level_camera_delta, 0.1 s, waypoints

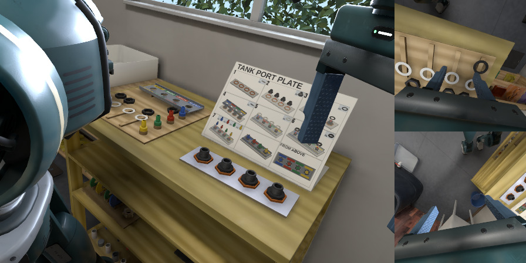R 148 116 193, 0 100 0, -21 0 98, 110. L -328 395 1007, 0 100 1, -80 -1 60, 62. Base. Camera 1341, 6 46 88, 99 -13 0

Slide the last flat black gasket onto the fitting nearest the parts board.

R500501500 L475502518498505499500 B500500500
